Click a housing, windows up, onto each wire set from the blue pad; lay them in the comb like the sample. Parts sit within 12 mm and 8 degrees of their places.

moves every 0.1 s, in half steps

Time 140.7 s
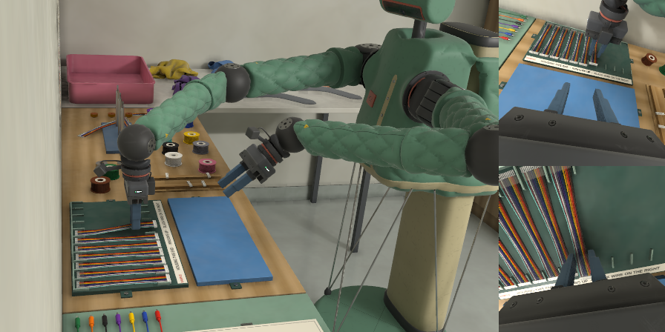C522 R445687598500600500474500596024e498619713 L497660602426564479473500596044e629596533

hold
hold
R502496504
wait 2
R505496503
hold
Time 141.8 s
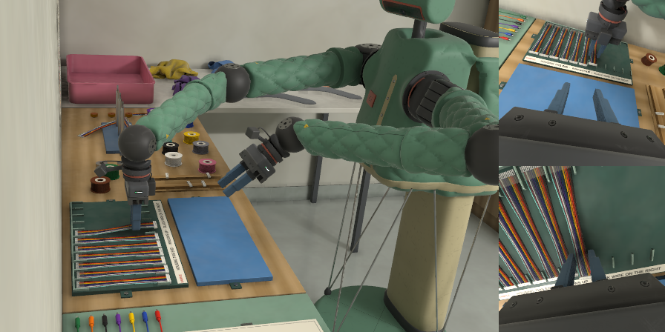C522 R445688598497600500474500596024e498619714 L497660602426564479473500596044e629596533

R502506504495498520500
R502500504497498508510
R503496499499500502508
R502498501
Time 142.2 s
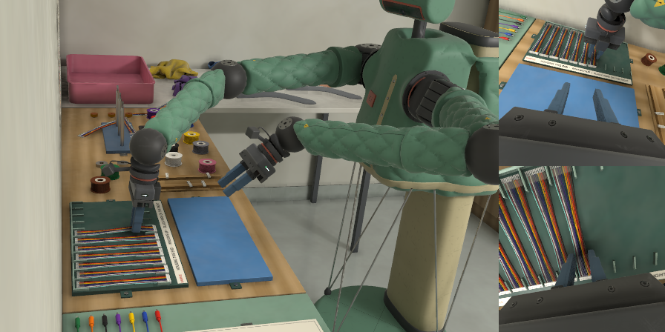C522 R445689598488599497473499596027e496618718 L497660602426564479473500596044e629596533

hold
hold
hold
hold
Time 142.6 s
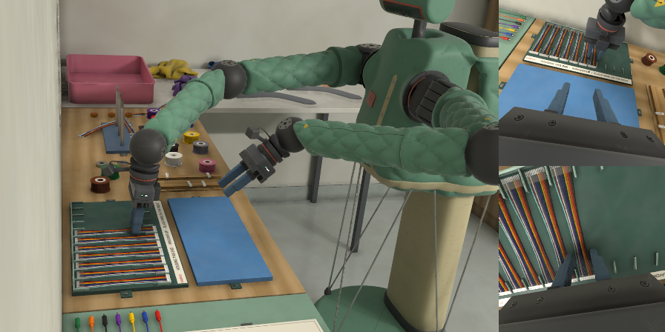C522 R444689598488599497473500596032e496618718 L497660602426564479473500596044e629596533

hold
R503464502 L493500519499502502500
R502432504500502500500 L484504537
R501402503500510500500 L478506550
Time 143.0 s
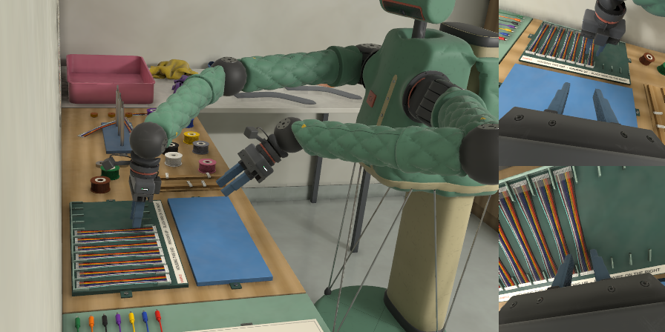C522 R444683598488599497474499596032e495615719 L495661606426564480473500596044e625596533

R502394504501520498500 L480506551e436488512
R502382504501528498500 L481508549500502500500e436488517
R502386508499534497500 L482506545
R493392526498540499500 L480506547500502500500
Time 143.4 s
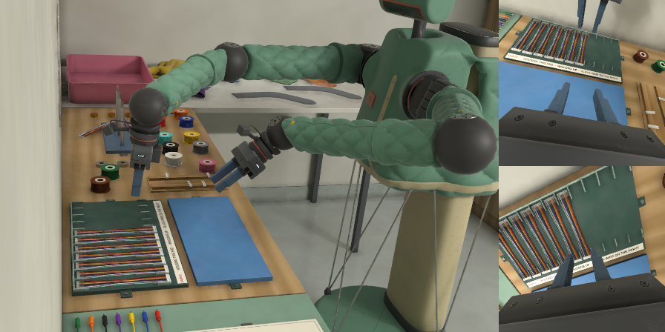C522 R445661598489599500491499600032e496603718 L491663615426564480474500597044e613593536

R483404553499544497503 L478506550
R469438589499546497500 L479508548e438496520
R458468617499546497500 L479508548500502500500
R451490632499544497500 L479506548
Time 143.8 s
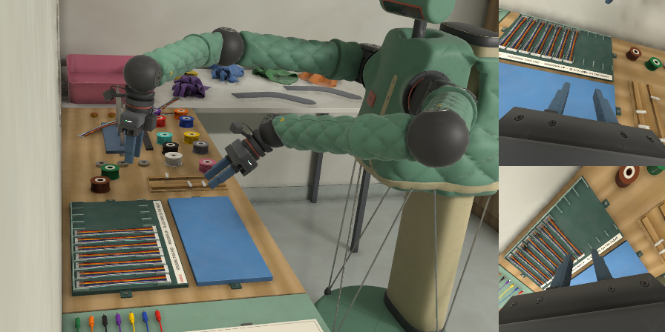C522 R438648614490600502523500597035e490595732 L486665624426564481475500597044e600592540

R454498627499542497500 L479506548
R455498625501542498500 L480506547500502500500e442502525
R455496630501542498500 L482506545e445500525
R455496630499540497500 L482506545e443502528
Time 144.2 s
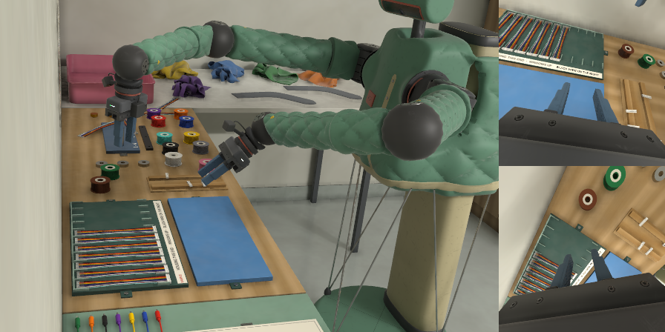C522 R430648636492600504548500588035e483595754 L482667633426564482476500597044e590592545

R452496630499540497500 L482506548500502500500e445506527
R454498627498540499500 L479506548e444506529
R453498629498542499503 L480508547e442508532
R454496627498542499500 L480506547500502500500e444508534
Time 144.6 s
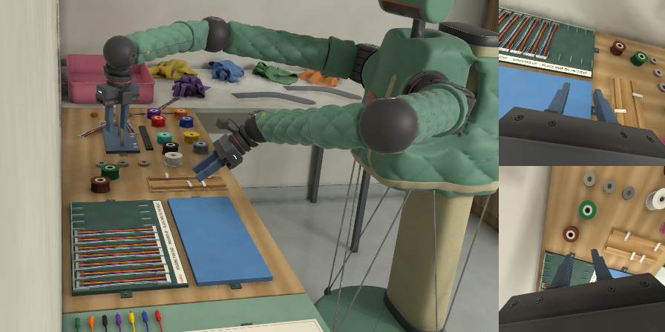C522 R419648666495600505573500568035e480595776 L477669643425564482477500597044e579592550

R452496630499542497500 L480508547e447510533
R453496629499542497500 L480506547e449510532
R453496629498542499500 L481506549500502500500e447510536
R455496625498542499500 L480506547e449510537
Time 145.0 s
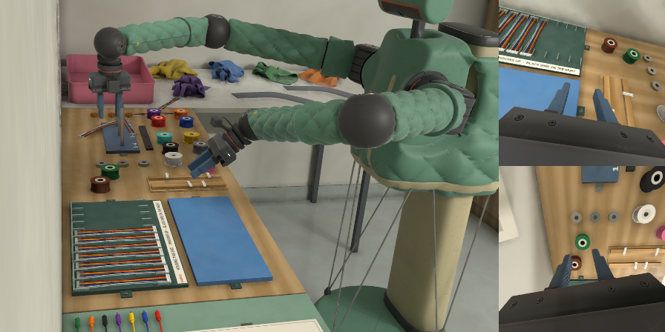C522 R409648691498600505590499543038e481596795 L473671652425564483478500598044e569592557

R453496629498542499500e507508565 L480508547e449512537
R453498629498540499500e508508559 L480508547500502500500e451512538
R453496629497542501500 L480506547e452514536
R454498627497542501500 L480508547499502502500e452514539
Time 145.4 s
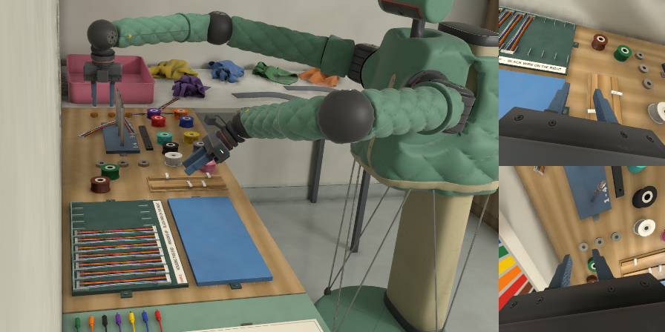C522 R398648718500600504599499514038e483596812 L469673662425564484479500598044e560594563

R454496624497540501503 L480506547e453512542
R454498624500540500500 L482508545500502500500e456514541
R453494626500542500500 L480506544e458514537
R456494621499542502500 L482506545e458514537
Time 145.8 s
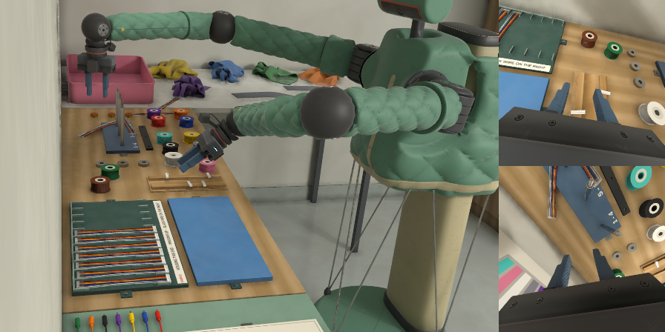C522 R388648744501600502599499485041e486597824 L464675671425564484480501598044e552595571

R455498623499542502500 L483506543500502500500e459516543
R455500623499542502500 L482506545e461516540
R457510615499540502500 L482508545e462518542
R469532584499528502500 L481506542e463516541
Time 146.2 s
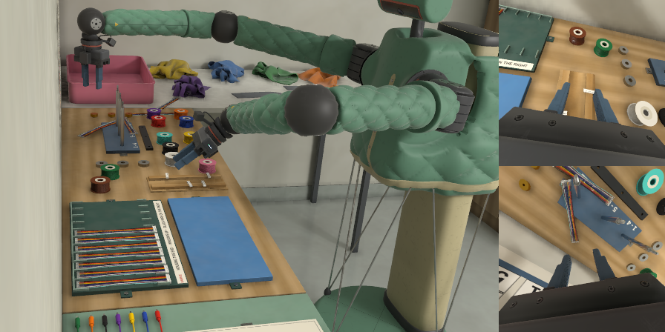C522 R379649766501600501592499460041e489598832 L460677679425564485481501598044e544596579

R485566547500514500500 L486508538500502500500e468518537
R494582517 L491500523e479514522
R501588503 L497500508e489510514
R504588498
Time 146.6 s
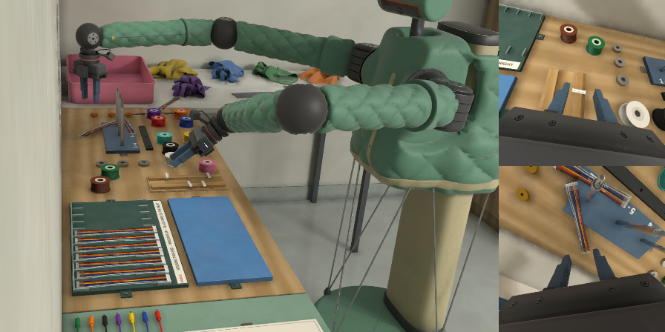C522 R376665775501600500587499451041e489605833 L457678686425564485482501598044e540597583

R504586498
R503574499
R504562498 L503496499
R504534498
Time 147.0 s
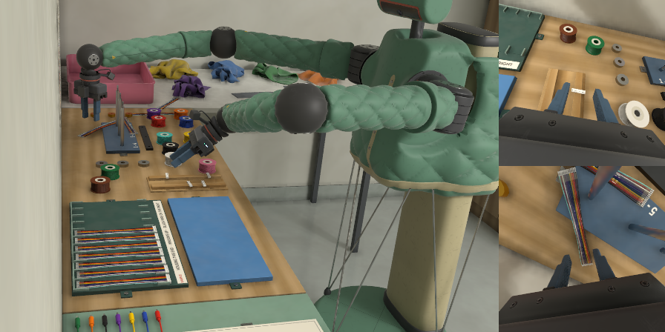C522 R376681775501600500587499451041e489613833 L457678686425564486482501598044e540597584

R504508498
hold
hold
hold
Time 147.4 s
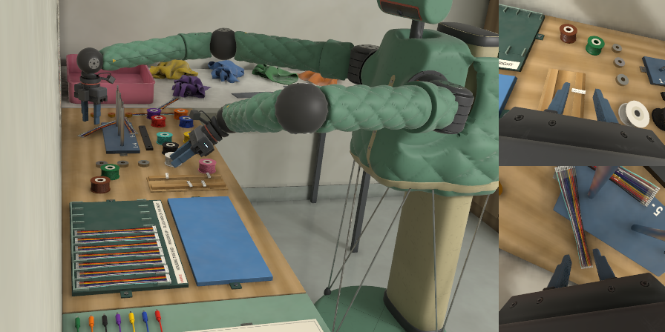C522 R376683775501600500587499451041e489614833 L457678686425564486482501598044e540597584

hold
R502496497 L502498497
R501496494
L502498497
hold
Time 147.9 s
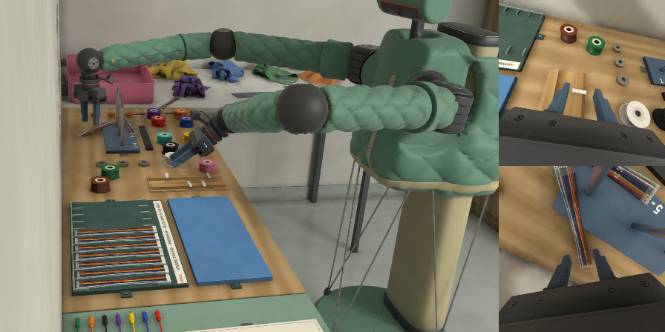C522 R376683774501600500587499451041e488614833 L457678686425564486482501598044e541597583

hold
hold
R506510499506502499500 L495516497
R506526499510504495500 L487534494502498501500
R504530498510504495500 L484540495e486532510
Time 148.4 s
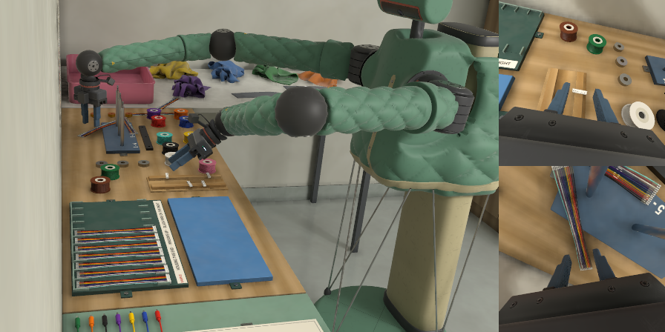C522 R376686774502600503587500450041e488615831 L456682685425564485481500598044e540600583

R501524498507504497500 L487534494
R503516499 L494524499
R506518501503500499500 L498524499
hold
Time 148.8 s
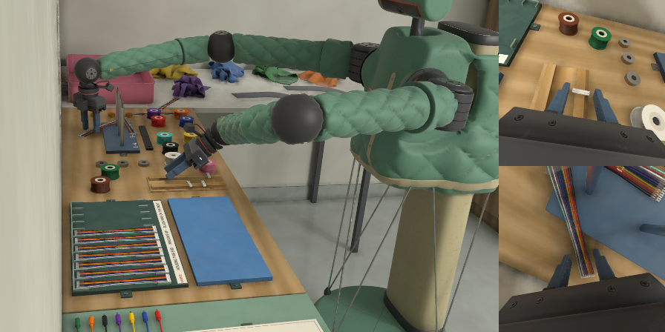C522 R376691775504600506586500449041e487616828 L453688685425564485481500598044e539604585

L501500498
hold
R503496499500500500460 L504496498500500500460
L503496499500500500460
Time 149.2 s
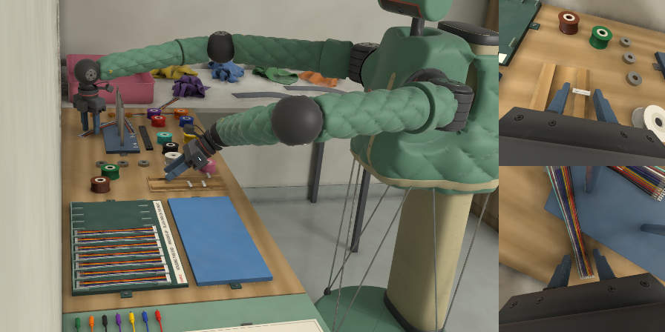C522 R376691774504600507586500449041e487616828 L453689685425564485481500598044e539605585

R503496499 L503498499500500500460
L503498499500500500466
hold
hold
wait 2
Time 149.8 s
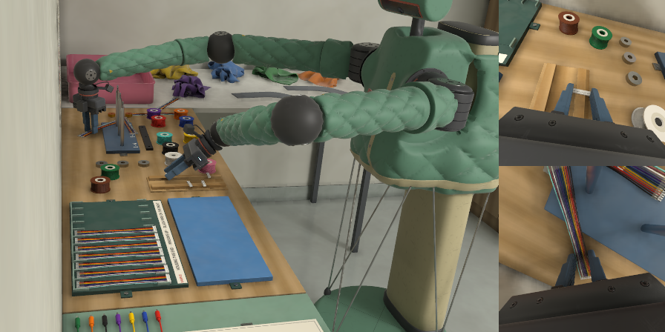C522 R376692774504600507586500449024e487616828 L453689685425564485481500598032e539605585

R508464503
R514428508
R518394513
R522380514
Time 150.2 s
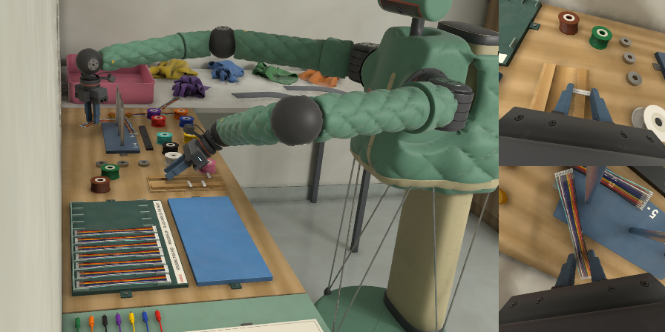C522 R378680776504600507586500449024e488611832 L453689685425564485481500598032e539605585

R523374516
R524372515
R523372516
R522372514 L501494498
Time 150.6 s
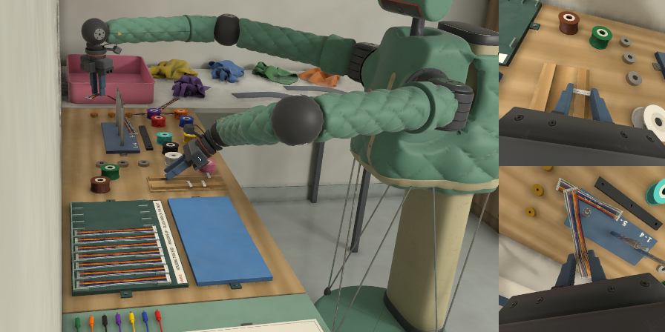C522 R382655779504600507586500449024e492600839 L453689685425564485481500598032e539605585

R523370516 L501478498
R524370515e504450490 L502458497e501480503
R527374510 L508446491e506472499
R532380494500496500500 L515448483e513474487
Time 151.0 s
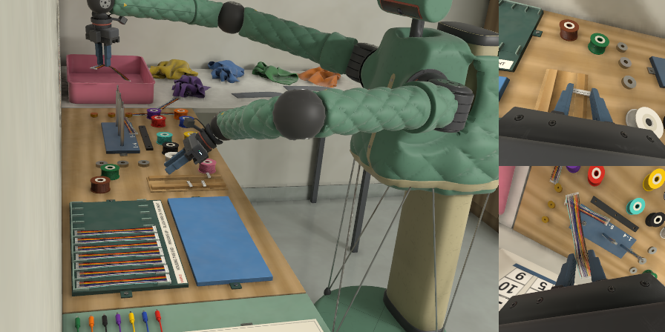C522 R386629783504600506586500449024e495589842 L454683684425564485481500598032e540600583

R546408453500480500500 L521458473500498500500e519482477
R557442408500460500500 L527470465e523488474
R562478381500450500500 L530480460e527494472
R563490372498450499500 L531480458e531494465
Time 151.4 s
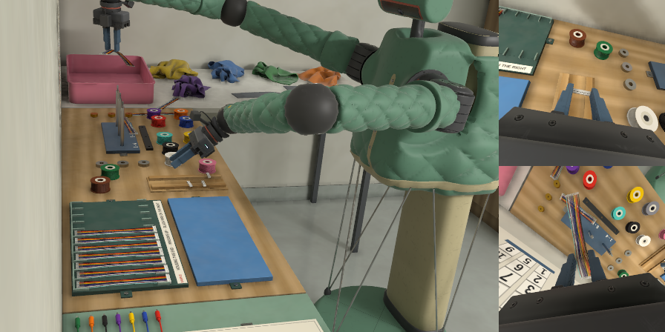C522 R395617771502600507594501466024e495583840 L458676679425564485480500598032e546596577

R564496375498452499500 L532480459500498500500e529496469
R567496372497450501500 L532478459e531496470
R567498372497450501500 L532482459499498502500e532498468
R566498371497450498500 L532482459e533498469
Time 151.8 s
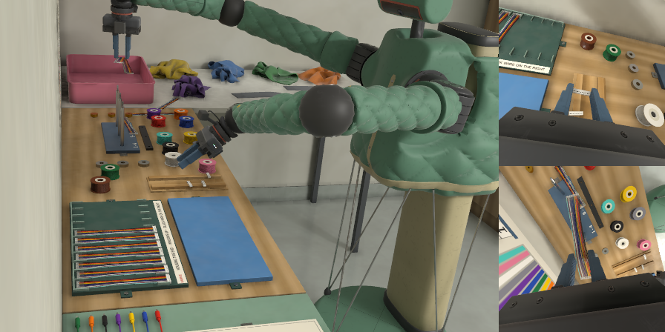C522 R409617742499600506600501505024e492583833 L464673670425564484479500598032e553594570

R566498371498452499500 L532482459500498500500e534496467
R567504370498450499500 L532482459e537498467
R563504375498450499500 L531480458500498500500e536496468
R563512375497450498500 L532480459e539496468
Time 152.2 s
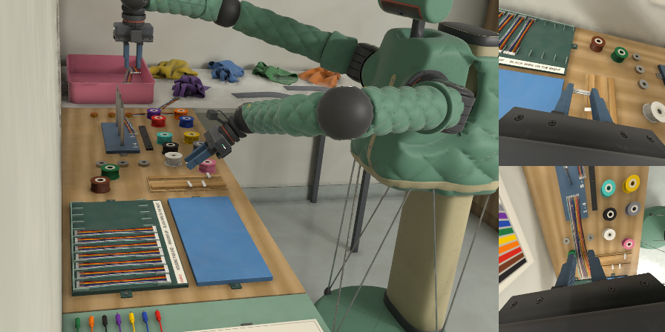C522 R422618716498600505592500539024e488582821 L471669661425564483478500598032e562592563

R562520376498452499500 L531482461500498500500e538498469
R565530376498450499500 L531482461e542498470
R562536376498450499500 L531480461e542498470
R563542379498450499500 L532480459500498500500e545500469
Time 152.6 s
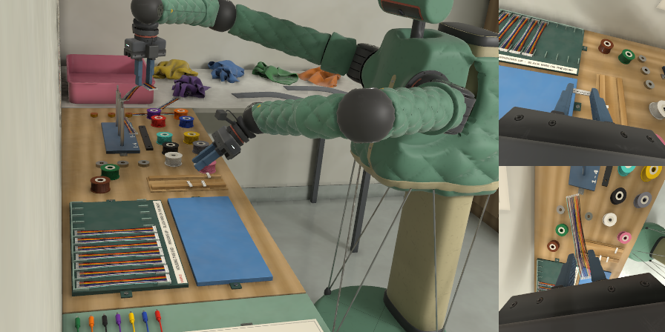C522 R435624690498600503572500569024e484584805 L477666653425564482477500597032e571590556

R560540384498452499500 L531480461e544498471
R562548385498452499500 L533484462e546502472
R559544386497452498500 L530480462500498500500e544504475
R560544384497452498500 L530480462e546500475
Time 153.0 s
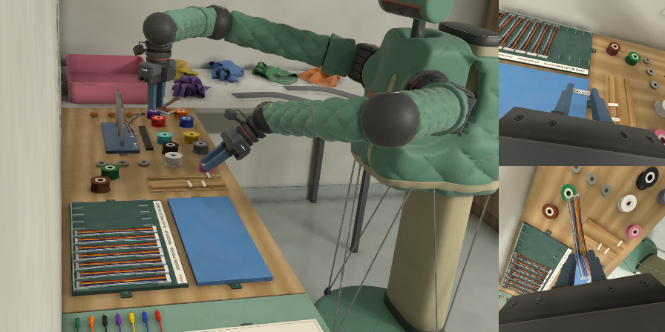C522 R447633666498600502545500589024e481588787 L483662644425564482476500597032e582589549

R560546384498452499500 L530482462
R563546384498450499500 L532480463
R562544385498450499500 L532480463500498500500
R562544385498450499500 L530480462
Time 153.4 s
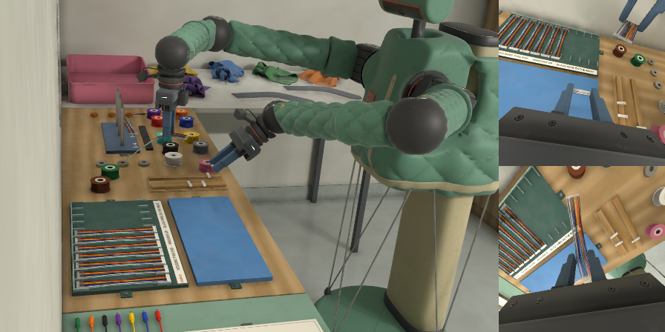C522 R458642644499600500516500599024e481594766 L489660637426564481476500597032e594589543

R558544388500452500500 L530480462e553502479
R557544392499454497500 L530480462498498499500e553500479
R545530415498464499500 L524480461e552502480
R532522440498474499500 L517482461500498500500e547510485
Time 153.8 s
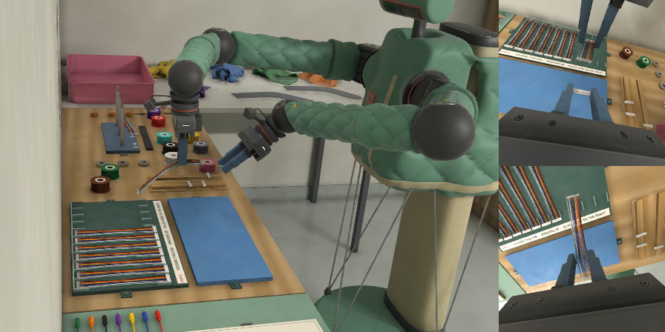C522 R470652621500600500482500598024e485600746 L495656629426564480474500597032e606589539

R516510470500486500500 L496484465e532508489
R508502491 L476486471e511502497
L460492478e491502504
L457496485e482502506
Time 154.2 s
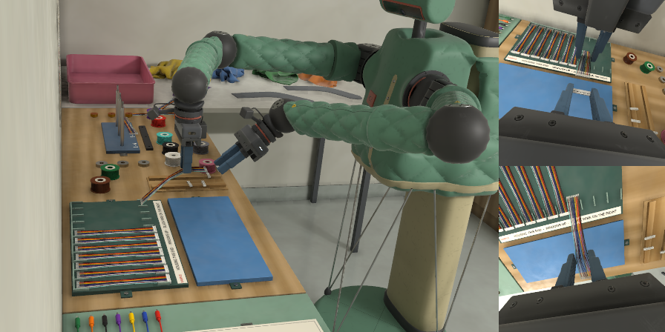C522 R473654615500600500473500596024e486601741 L491654621426564480474500596032e610589538

L474498493
hold
hold
hold
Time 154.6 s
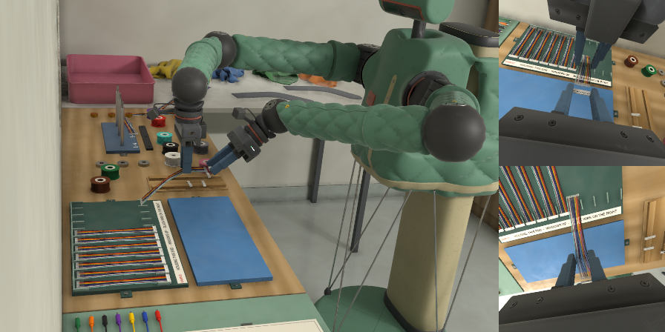C522 R473654615500600500473500596024e486601741 L488654619426564480474500596032e609589538

hold
hold
R500498504 L500496504
R499498509 L500496507
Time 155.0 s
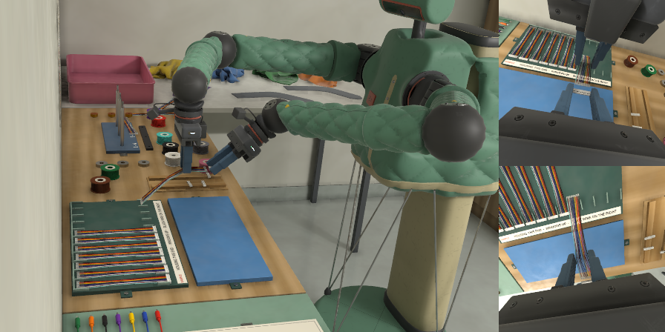C522 R473654615500600500473500596024e486601741 L488654619426564480474500596032e608589538

hold
hold
hold
L495496504503498502500
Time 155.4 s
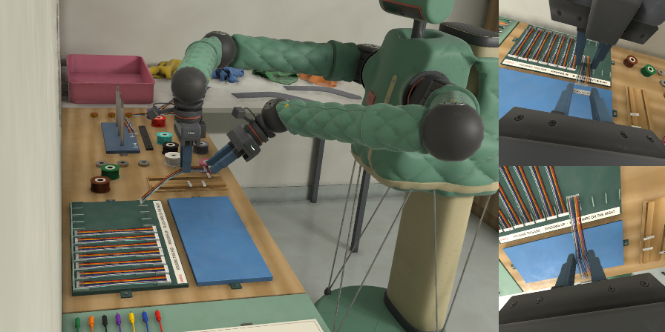C522 R472654616500600500473500596024e486601742 L488654620426564480474500596032e608589538

L489494503508498503500
L489494503
L493494500
L496496502
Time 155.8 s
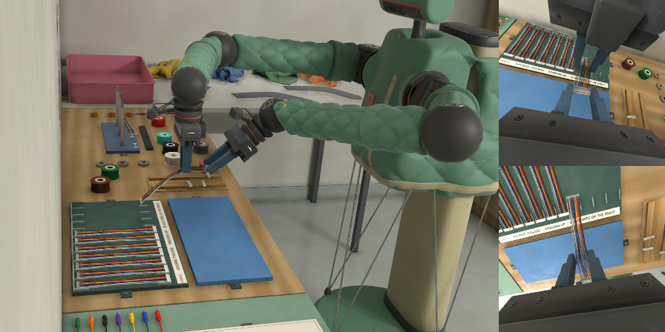C522 R472654616500600500473500596024e486601742 L486654620426564482473496596032e608589538

hold
L499496502
L500496500
L498498499
hold
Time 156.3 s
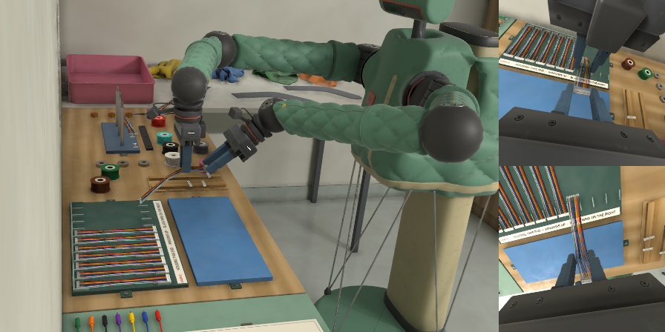C522 R472654616500600500473500596024e486601742 L485654620426564482473496596032e608589538

L500498500
L500498500
L499498502
L498498503
hold
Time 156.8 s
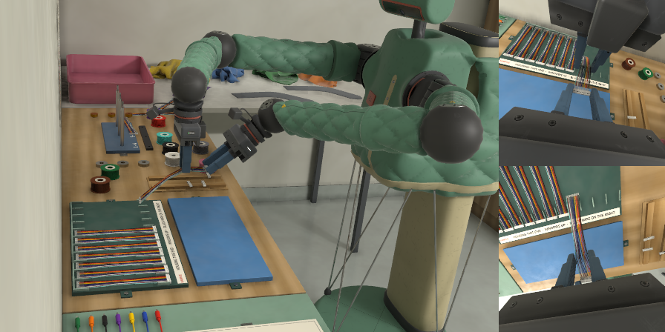C522 R472654616500600500473500596024e486601742 L485654620426564482473496596032e608589538

L498496503
hold
L497496501
L497496501
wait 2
L501496503
L505496503
L507496504
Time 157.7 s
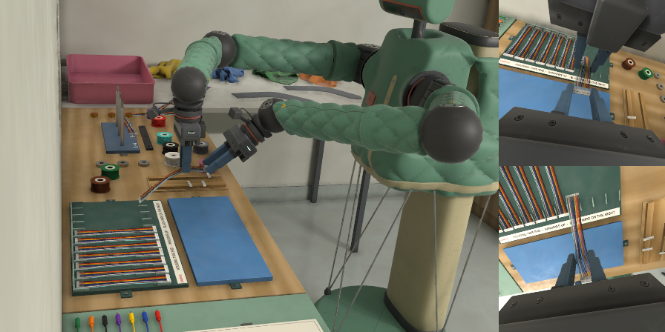C522 R472654616500600500473500596024e486601742 L485654620426564482473496596032e608590538

L509496505
hold
hold
R501496503
hold
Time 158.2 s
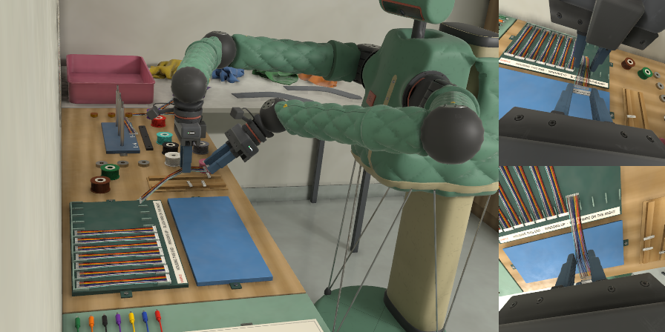C522 R472654616500600500473500596024e486601742 L486654620426564482473496596032e608590538

hold
hold
L503496502
L504496500
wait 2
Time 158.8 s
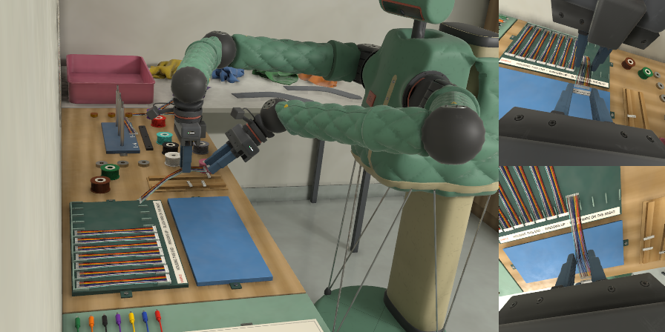C522 R472654616500600500473500596024e486601742 L487653620426564482473496596032e609590538

hold
L499498502502500501500
L498498503
L496498502502500501500
L496498502
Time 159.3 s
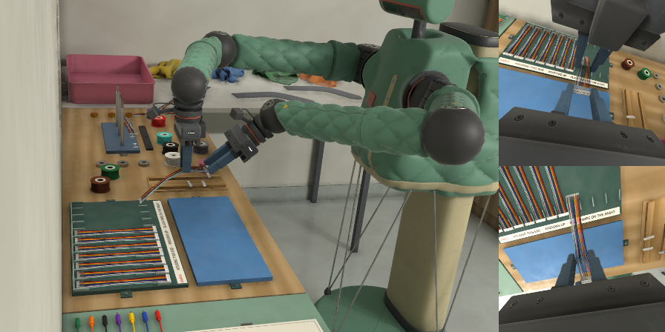C522 R472654616500600500473500596024e486601742 L486654620425564482473495596032e608590538

L497498501e494496501
Le494498501
L499496502
hold
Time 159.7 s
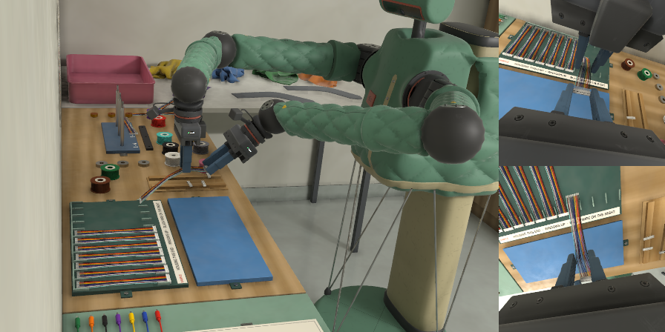C522 R472654616500600500473500596024e486601742 L485654619425564482473495596032e608590538

L500496500
hold
L502498501
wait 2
L500498504
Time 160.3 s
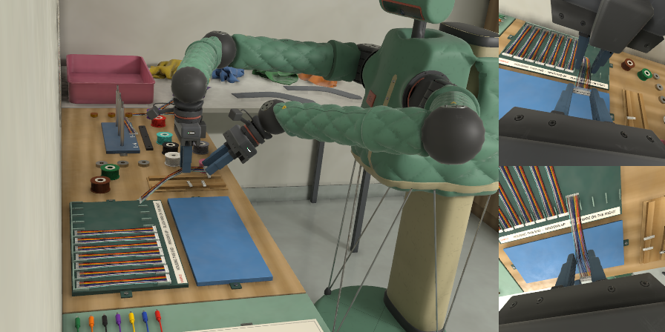C522 R472654616500600500474500596024e486601742 L485654619425564482473495596032e608590538

hold
L501496506
L501494503
hold
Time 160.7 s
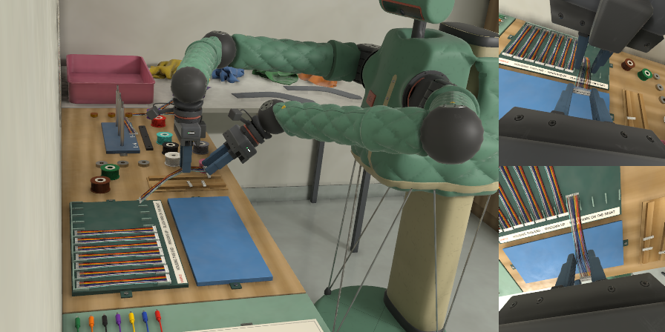C522 R472654616500600501473499596024e486601742 L485654619425564482473495596032e608590538

hold
hold
L499496502
L497496501500500500510
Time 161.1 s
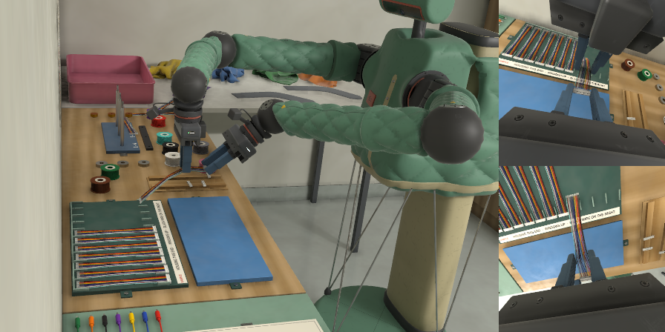C522 R472654616500600501473500596024e486601742 L485654619425564482473495596032e608590538

L499496502500500500507
hold
hold
L503498502
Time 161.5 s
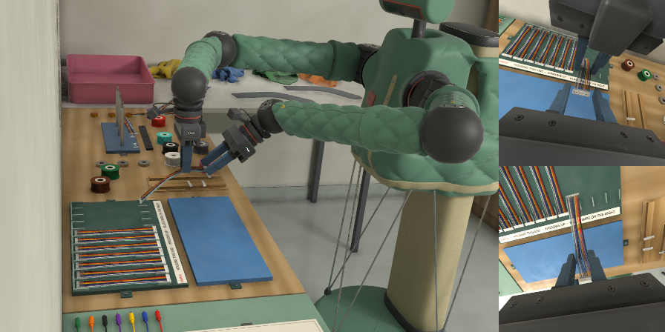C522 R472654616500600500473500596024e486601742 L484654619425564482473495596042e608590538

L510502504
L516506508
L518506509
L516504508
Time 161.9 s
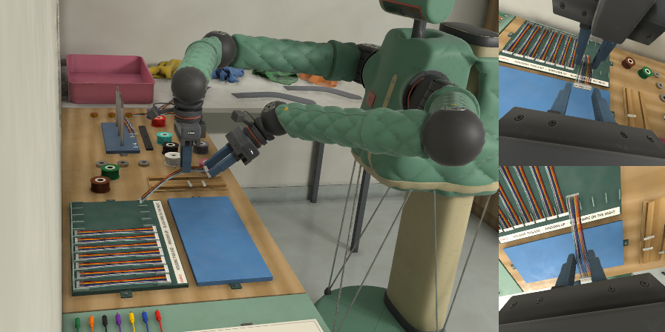C522 R472654616500600500473500596024e486601742 L487655620425564482473495596039e609591538

L513502506
hold
L503498502
L502498501500500500477
